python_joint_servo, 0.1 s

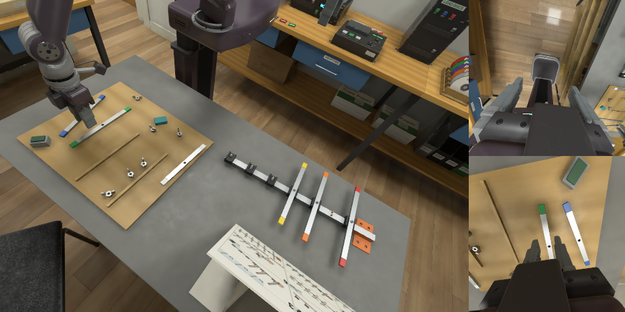R joints 105 41 30 75 1 33 -18, -57 -619 69, 1 -1 -100, -100 -2 -1, 31. L joints -29 10 0 115 0 55 29, 347 25 322, 0 0 -100, 0 -100 0, 94. Torso joints 802. Base. Camera 479 -797 593, -20 54 -81, 82 55 16
right.servo_j([1.841, 0.720, 0.532, 1.315, 0.020, 0.568, -0.311])
right.gripper.move(0.031)
left.servo_j([-0.511, 0.170, 0.008, 2.005, -0.001, 0.958, 0.512])
left.gripper.move(0.094)
torso.move(0.802)
base.move(0.000, 0.000, 0.000)

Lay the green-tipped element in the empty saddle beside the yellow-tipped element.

right.servo_j([1.841, 0.726, 0.532, 1.311, 0.020, 0.566, -0.311])
